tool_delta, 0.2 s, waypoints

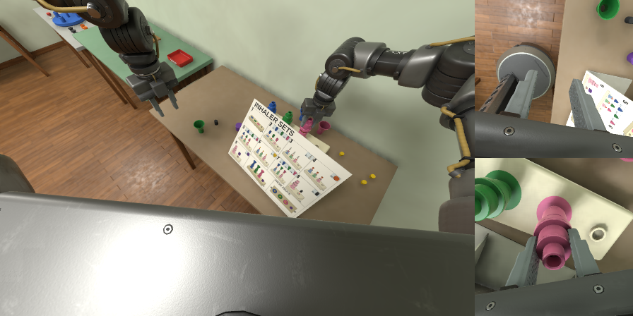R 312 544 463, 0 100 0, 100 0 -9, 35. L -222 369 377, 0 100 0, 77 0 64, 40. Camera 1540, 0 88 47, 100 0 0

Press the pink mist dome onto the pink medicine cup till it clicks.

R500501516500500500489 L500500500500500500500
